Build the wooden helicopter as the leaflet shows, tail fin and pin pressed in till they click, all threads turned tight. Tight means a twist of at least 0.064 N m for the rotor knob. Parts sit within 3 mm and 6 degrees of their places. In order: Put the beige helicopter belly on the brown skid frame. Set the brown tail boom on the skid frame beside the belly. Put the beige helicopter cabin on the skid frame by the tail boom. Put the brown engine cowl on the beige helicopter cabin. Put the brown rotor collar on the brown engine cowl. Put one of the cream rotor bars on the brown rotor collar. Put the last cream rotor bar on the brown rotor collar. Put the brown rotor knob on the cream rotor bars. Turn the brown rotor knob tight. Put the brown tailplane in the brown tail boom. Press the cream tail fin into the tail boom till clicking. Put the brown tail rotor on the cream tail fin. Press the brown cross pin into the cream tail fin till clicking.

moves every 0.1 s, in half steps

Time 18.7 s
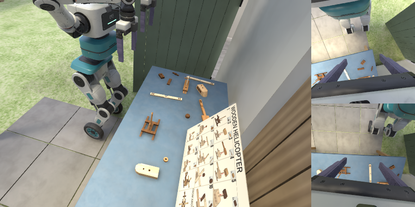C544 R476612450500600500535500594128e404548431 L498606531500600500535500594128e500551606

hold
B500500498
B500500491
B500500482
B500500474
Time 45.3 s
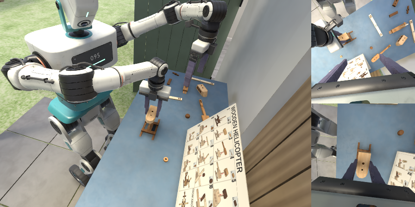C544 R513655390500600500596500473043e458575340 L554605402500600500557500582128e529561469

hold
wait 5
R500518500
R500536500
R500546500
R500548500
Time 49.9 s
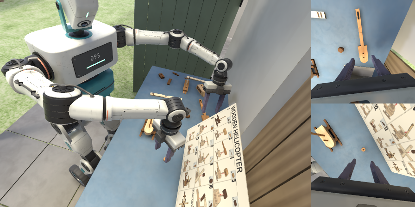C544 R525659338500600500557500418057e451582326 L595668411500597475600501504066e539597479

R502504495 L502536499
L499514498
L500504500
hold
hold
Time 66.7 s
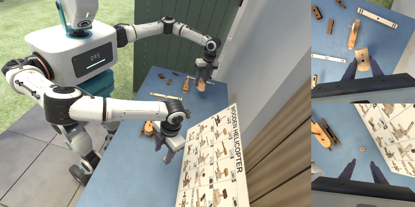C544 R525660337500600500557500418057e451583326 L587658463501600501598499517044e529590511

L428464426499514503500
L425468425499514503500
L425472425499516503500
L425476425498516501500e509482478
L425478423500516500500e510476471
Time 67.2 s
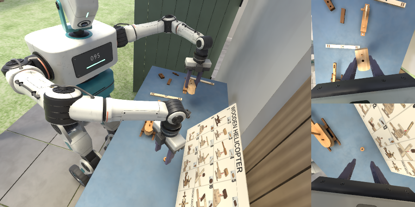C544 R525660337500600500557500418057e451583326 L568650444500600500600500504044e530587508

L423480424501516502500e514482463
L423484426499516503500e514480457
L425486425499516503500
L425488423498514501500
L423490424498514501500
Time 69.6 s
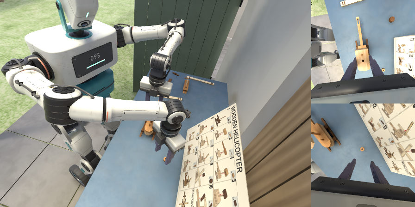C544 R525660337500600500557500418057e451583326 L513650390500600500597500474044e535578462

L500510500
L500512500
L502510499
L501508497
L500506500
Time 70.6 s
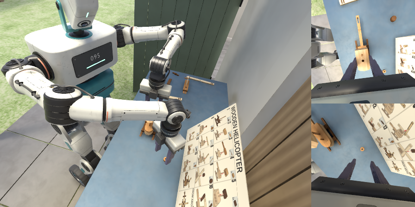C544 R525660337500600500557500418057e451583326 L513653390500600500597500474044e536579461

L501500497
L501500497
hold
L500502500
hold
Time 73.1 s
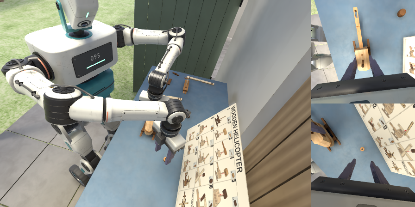C544 R525660337500600500557500418057e451583326 L513669390500600500597500474044e537586459

hold
L500502500500500500514
hold
hold
hold
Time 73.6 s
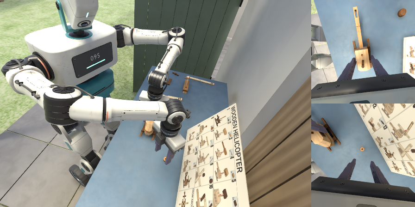C544 R525660337500600500557500418057e451583326 L513670390500600500597500474058e537587460

hold
hold
L500488500
L500464500
L500446504500498500500
L501438508500490500500e495464515
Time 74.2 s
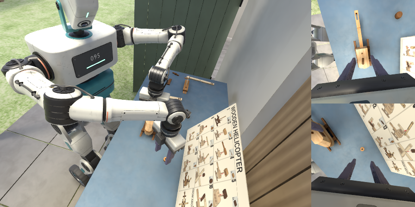C544 R525660337500600500557500418057e451583326 L513663390500600500597500474058e536584461

L505444530500474500500
L508458561500456500500
L511474581501444502500
L513486581501438502500
L511494577502438499500e493490579
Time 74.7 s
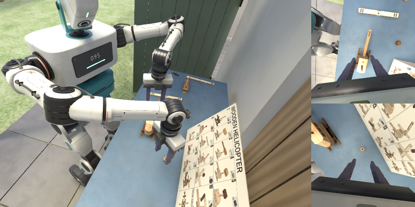C544 R525660337500600500557500418057e451583326 L516652406500600499599500517058e536578479

L510496573502438499500
L509498569503438501500
L510500567503440501500
L510500562500440500497
L510500560500438500500
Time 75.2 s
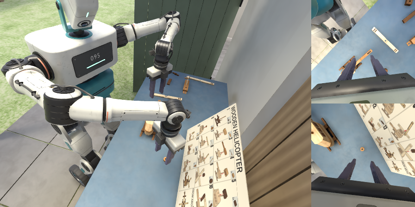C544 R525660337500600500557500418057e451583326 L518652425501600499572500569058e532579499

L508502561503438501500
L510504560502440499500
L509504559500440500500e470518562
L507504559500438500500e467518559
L509504559502438499500
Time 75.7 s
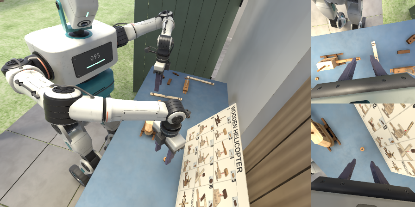C544 R525660337500600500557500418057e451583326 L521653442500600499521501598055e524585517

L509504559503440501500
L508506557501440502500
L508506557500438500500
L508506557502438499497
L508506557502440499500
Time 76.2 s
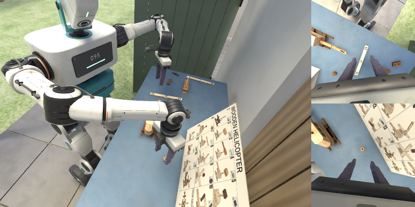C544 R525660337500600500557500418057e451583326 L523654458500600500462500592055e513595532

L509508559502440499500
L510508560502440499500
L510508560500440500500e444544534
L508510561500438500500e444546527
L508512561502438499500
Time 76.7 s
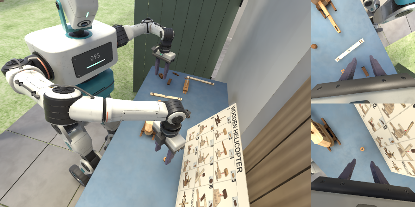C544 R525660337500600500557500418057e451583326 L526656475500600499417501555052e497607543

L508512563502440499500e443522523
L509514565500440500500e438502523
L511516569501440502500e436490524
L512518572502440499500e434482522
L513522576502440499500e438488517
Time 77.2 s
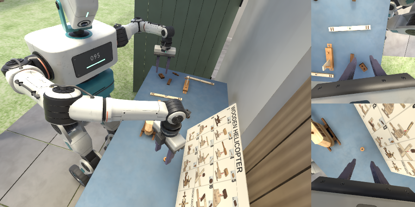C544 R525660337500600500557500418057e451583326 L528660491500600499400500505052e480608549

L513528581502442499500e440502511
L514536582500448500500e443508508
L509540569500462500500e456508503
L505540543
L505528519
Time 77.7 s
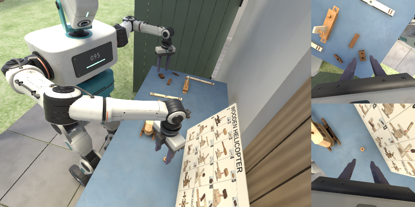C544 R525660337500600500557500418057e451582326 L531671513500600500408499460052e467609551

L502512506502500499500
hold
hold
L500500500
hold
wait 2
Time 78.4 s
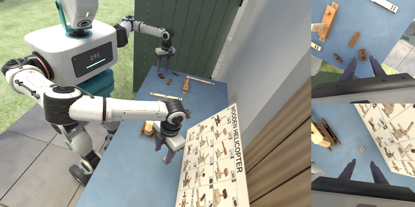C544 R525660337500600500557500418057e451583326 L531672513500600500408500460052e466609551

L500518500
L500536500
L499540503
L499536503
L500530500e498506501
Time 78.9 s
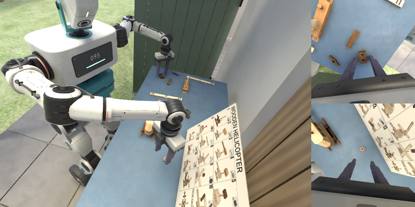C544 R525660337500600500557500418057e451582326 L531680514500600500408500460052e466609551

L502522499e498508501
L500512500
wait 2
L500500500500500500460
L500500500500500500460
L500500500500500500460
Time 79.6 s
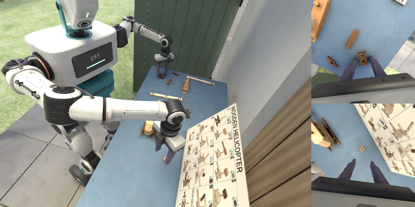C544 R525660337500600500557500418057e451583326 L531683514500600500408500460052e466610551

hold
hold
L499500498500500500469
hold
L500500500
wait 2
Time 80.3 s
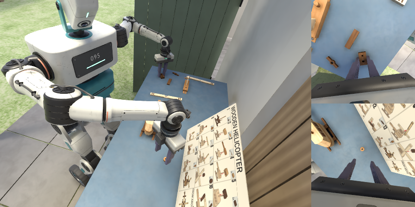C544 R525660337500600500557500418057e451583326 L531683514500600500408500460027e466610551

hold
hold
L501474497500510500500
L499448492500522500500
L495434474500538500500e512500498
L494430455500552500500
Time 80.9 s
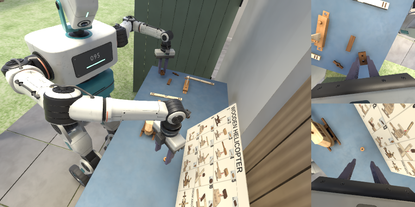C544 R525660337500600500557500418057e451583326 L531672510501600500402501482027e467609551

L494438443500560500500
L490450438501562502500
L489460436499562503500e552496491
L491466435498562501500
L491470435500562500500
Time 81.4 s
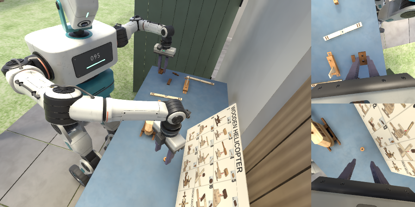C544 R525660337500600499557500418057e451583326 L528660494500600500406500535027e479607549

L492474437500562500500
L492480439498562501500
L490482440498562501500
L490482440500560500500
L492482439500560500500
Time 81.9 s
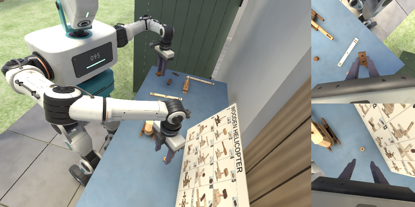C544 R525660337500600499557500418057e451583326 L526653475501600501447500585027e496602544

L490484440498562501500
L491486441498562501500
L493488441500560500500
L493488441500560500500
L491490441498562501500
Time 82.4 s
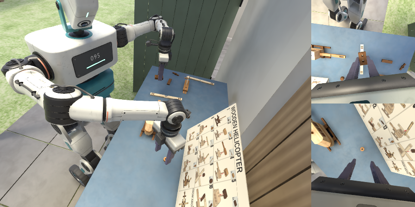C544 R525660337500600499557500418057e451583326 L523650458501600500505500600027e512597533

L491490441498562501500e546476451
L493490441500560500500
L492490439500560500500
L490492438500562500500
L492492437498562501500
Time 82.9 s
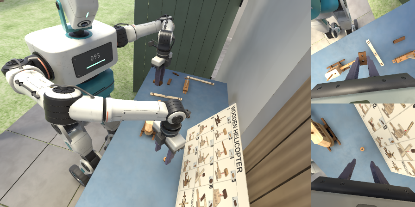C544 R525660337500600499557500418057e451583326 L521647443500600501555499583027e526591517

L491492435498562501500
L491494435498562501500e531482433
L490494433500562500500e528478432
L489494431499560498500
L489496425497560499500
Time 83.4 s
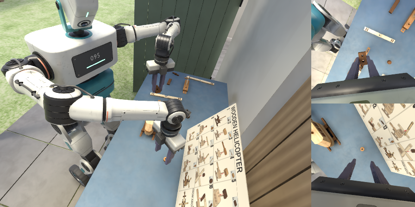C544 R525660337500600499557500418057e451583326 L518646422500600500595499532027e535586497

L490498421498562501500
L488500417500562500500
L489502412498560501500
L487506409498550501500
L486514411497536499500e497502412
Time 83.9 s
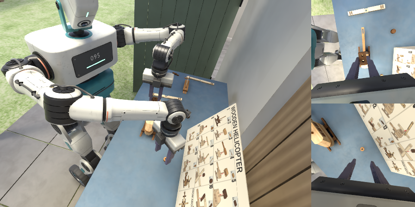C544 R525660337500600499557500418057e451583326 L515646401499600500598501482027e538586472

L492522437497520499500e496502442
L498526471
L499518492
hold
hold
hold
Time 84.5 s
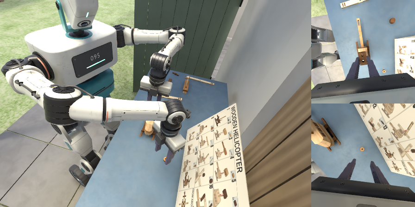C544 R525660337500600500557500418057e451583326 L513651392500600499596500474027e537587463

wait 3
L501502497
L503504497
L501506497
L500508500
L500510500
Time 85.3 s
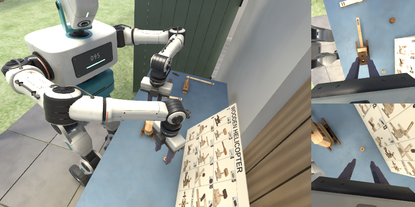C544 R525660337500600500557500418057e451583326 L514652391500600499596500474027e537587463

L500512500
L500512500
L501510497
L502506499
L499504503
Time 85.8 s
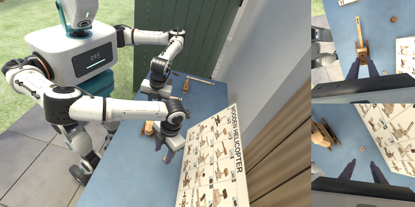C544 R525660337500600500557500418057e451583326 L514655391500600500596500474027e538589463

hold
L497502503
hold
L500502500
L503502497
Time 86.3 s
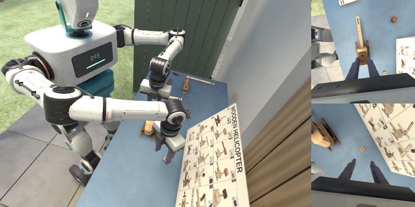C544 R525660337500600500557500418057e451583326 L513655392500600499596500474027e538589463

hold
hold
L500502500
hold
hold
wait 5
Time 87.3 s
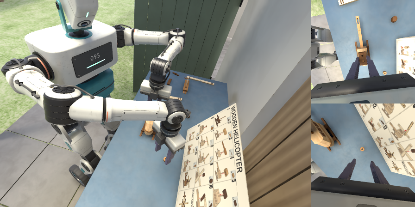C544 R525660337500600500557500418057e451583326 L514656391500600499596500474027e538589463

L500516500
L498532501
L498532501
L500520500
L500510500
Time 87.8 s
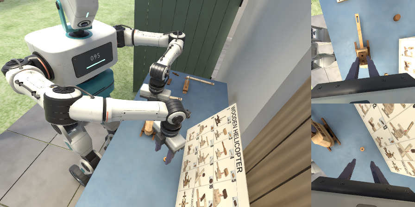C544 R525660337500600500557500418057e451583326 L514661391500600500596500474027e538592463

hold
hold
hold
L500504500
L500508500
hold
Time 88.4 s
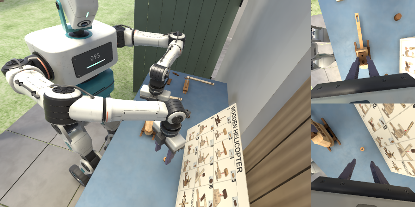C544 R525660337500600500557500418057e451583326 L514663391500600499596500474027e538593463

L500502500
hold
hold
L500500500500500500514
hold
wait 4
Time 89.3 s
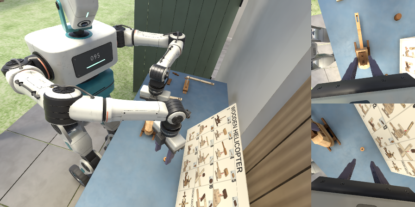C544 R525660337500600500557500418057e451583326 L514663391500600499596500474041e538593463

R507504508500500500496 L500490500
R520510525 L500468500
R528528535500498500487 L503450509500492500500
R530554536500496500500 L509444524500476500500e499466526
R525562527500496500500 L515450541500462500500
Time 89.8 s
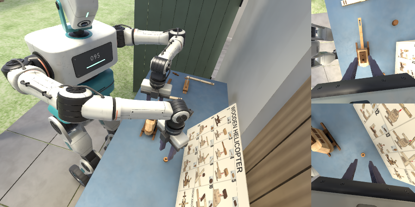C544 R530666344500600500558500419044e457588333 L514653394500600499598500482041e538588466

R512548515 L522466558500450500500
R504526505 L524482566500444500500
L524492566503444501500
L524496564503444501500
L523500562502444499500
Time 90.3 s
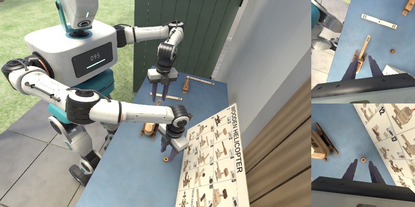C544 R532673346500600500559500419044e459592335 L521648411500600499594500533041e537587485

R500500500 L522502560500444500500
L522504558500442500500e484500561
L522508558503442501500
L522510558503444501500
L523512562500444500500
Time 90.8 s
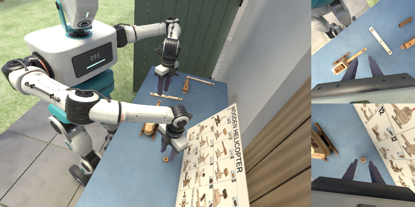C544 R532673346500600500559500419044e459592335 L527650428500600500563500578041e533588502

L524514566500444500500
L525522568502444499500
L526530569502446499500
L522534558500460500500
L513532536500480500500
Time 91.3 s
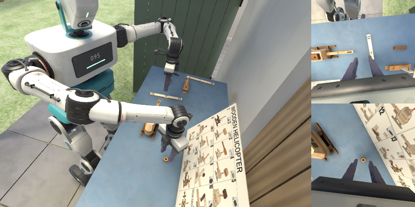C544 R532673346500600500559500419044e459592335 L534657446500600500518500598041e524594520

L506524517
hold
hold
hold
hold
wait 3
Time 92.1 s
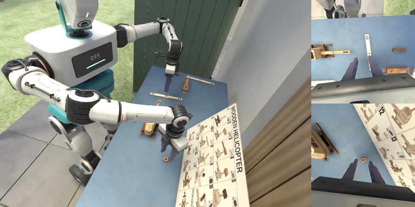C544 R532673346500600500559500419044e459592335 L535660448500600500516500599041e523595522

R500516500500502500500
R502532499500506500500
R502538499500508500500
R499534498
R500526500502502499500
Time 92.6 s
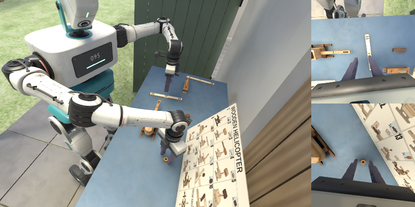C544 R532681345500600500556500417044e460596335 L535660448500600500516500599041e523595522

R500520500
R500512500
hold
hold
R500500500500500500460
R500500500500500500460
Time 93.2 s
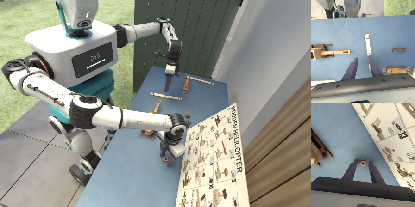C544 R532684345500600501555501417044e460598335 L535660448500600500516500599041e523595522

R500498500500500500460
hold
R500500500500500500468
hold
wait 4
R500480500500498500500
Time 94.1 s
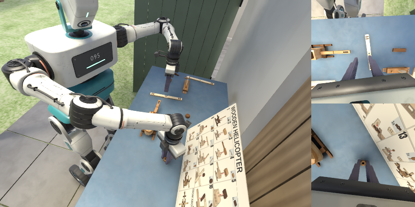C544 R532683345500600501555501417020e460598335 L535660448500600500516500599041e523595522

R499456503500494500500
R496432512500484500500
R490420525500476500500
R482416539500472500500
R478424551500468500500e489444500
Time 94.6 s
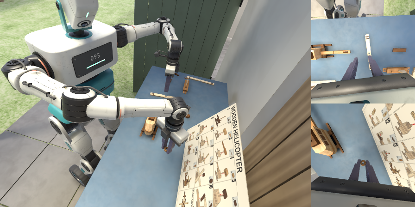C544 R530665351501600500569500427020e457587333 L535660448500600500516500599041e523595522

R474434563501464502500
R471442571501464502500
R468452576501464502500
R466460581500464500500
R465468583500468500500
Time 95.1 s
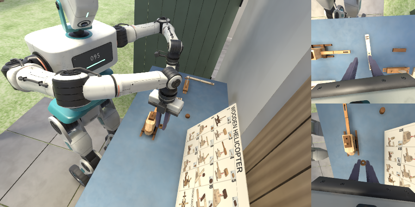C544 R522650370501600500589499455020e455575335 L535660448500600500516500599041e523595522

R466476585501470502500
R467490583503476501500
R470504573503482501500
R481516547
R491522521500498500500
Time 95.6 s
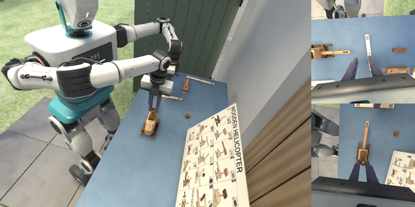C544 R513648390500600501596500474020e457573341 L535660448500600500516500599041e523595522

R498516505
R500506500
hold
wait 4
R501502497
R501506497500498500500
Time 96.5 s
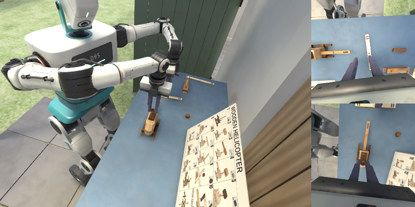C544 R513651391500600500596500474020e458574341 L535660448500600500516500599041e523595522

R500508500
R500508500
R500510500
R500512500
R500510500
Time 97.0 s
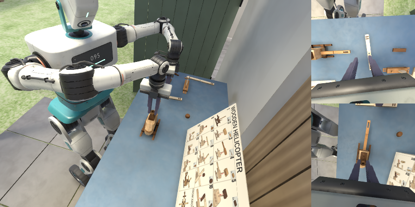C544 R513653391500600501597500475020e458575340 L535660448500600500516500599041e523595522

R501510497
R500508500
hold
R499502503
R498502505
